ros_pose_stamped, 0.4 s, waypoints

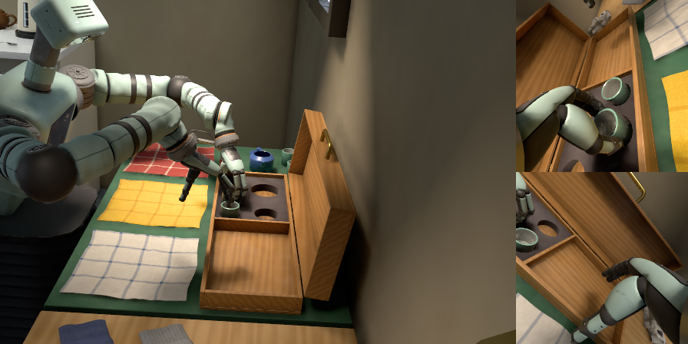R 529 -222 934, 0 0 -100, 100 0 0, 81, tips 13 -10 103, 18 89 104, 3 90 105. L 581 11 842, 0 0 -100, -59 81 0, 39, tips 14 -12 105, 17 -64 105, 4 -63 106. Base. Camera 590 -1326 1483, 4 92 -40, 100 -1 8
right_pose: {position: {x: 0.5289, y: -0.2219, z: 0.9340}, orientation: {x: -0.707, y: -0.707, z: 0.001, w: 0.002}}
right_gripper: {position: 0.0806}
right_thumb: {thumb_x: 0.0126, thumb_y: -0.0103, thumb_z: 0.1033}
right_index: {index_x: 0.0178, index_y: 0.0890, index_z: 0.1043}
right_middle: {middle_x: 0.0034, middle_y: 0.0896, middle_z: 0.1053}
left_pose: {position: {x: 0.5807, y: 0.0110, z: 0.8422}, orientation: {x: 0.312, y: -0.950, z: 0.000, w: 0.001}}
left_gripper: {position: 0.0390}
left_thumb: {thumb_x: 0.0137, thumb_y: -0.0123, thumb_z: 0.1046}
left_index: {index_x: 0.0174, index_y: -0.0642, index_z: 0.1054}
left_middle: {middle_x: 0.0035, middle_y: -0.0635, middle_z: 0.1057}
base: {forward: 0.0000, left: 0.0000, turn_left: 0.000}

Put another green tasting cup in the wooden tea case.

right_pose: {position: {x: 0.5290, y: -0.2219, z: 0.9340}, orientation: {x: -0.707, y: -0.707, z: 0.001, w: 0.002}}
left_pose: {position: {x: 0.5801, y: 0.0118, z: 0.8324}, orientation: {x: 0.312, y: -0.950, z: 0.000, w: 0.001}}
left_gripper: {position: 0.0243}
left_thumb: {thumb_x: 0.0149, thumb_y: -0.0275, thumb_z: 0.1026}
left_index: {index_x: 0.0170, index_y: -0.0545, index_z: 0.1036}
left_middle: {middle_x: 0.0031, middle_y: -0.0582, middle_z: 0.1045}
base: {forward: 0.0001, left: 0.0001, turn_left: 0.000}
